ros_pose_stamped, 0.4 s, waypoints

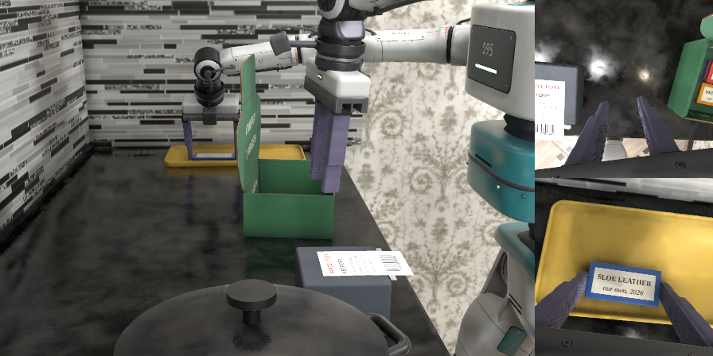R 639 -477 894, -1 -43 -90, -100 3 0, 104. L 435 170 1022, 7 -10 -99, 25 -96 11, 40. Base. Camera 539 1078 1291, -2 -96 -28, -100 2 0
right_pose: {position: {x: 0.6388, y: -0.4769, z: 0.8937}, orientation: {x: 0.681, y: -0.699, z: 0.154, w: 0.155}}
right_gripper: {position: 0.1037}
left_pose: {position: {x: 0.4351, y: 0.1700, z: 1.0221}, orientation: {x: 0.990, y: 0.129, z: 0.031, w: 0.053}}
left_gripper: {position: 0.0404}
base: {forward: 0.0000, left: 0.0000, turn_left: 0.000}

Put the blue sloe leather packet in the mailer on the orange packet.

right_pose: {position: {x: 0.6304, y: -0.4714, z: 0.9233}, orientation: {x: 0.681, y: -0.699, z: 0.154, w: 0.154}}
right_gripper: {position: 0.1017}
left_pose: {position: {x: 0.4351, y: 0.1693, z: 1.0221}, orientation: {x: 0.990, y: 0.129, z: 0.031, w: 0.053}}
base: {forward: -0.0003, left: 0.0000, turn_left: 0.000}
